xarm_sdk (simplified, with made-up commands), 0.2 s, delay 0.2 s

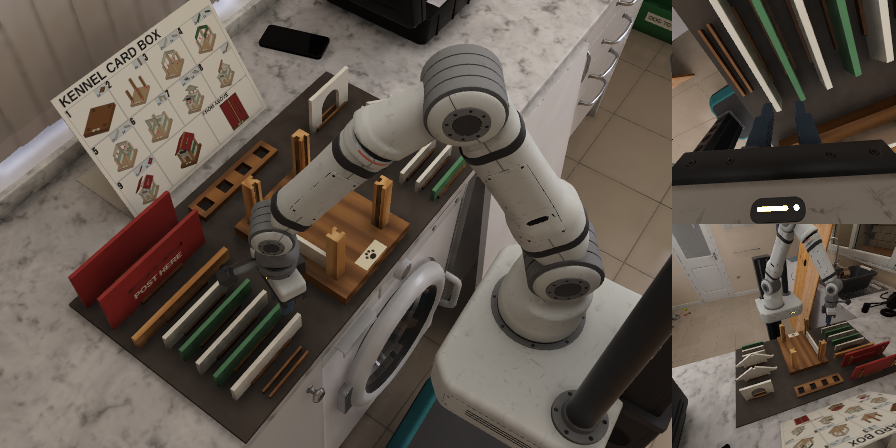R 445 237 111, 0 0 -100, 90 -43 0, 24. Base. Camera 25 716 1213, 32 -49 -81, -84 -54 0
arm.set_servo_cartesian([445.3, 237.1, 110.6, 179.8, 0.1, 64.5])
arm.set_gripper_position(185)
base.move(0.0, 0.0, 0.0)

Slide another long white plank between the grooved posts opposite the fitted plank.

arm.set_servo_cartesian([430.1, 280.7, 74.7, 180.0, 0.2, 85.9])
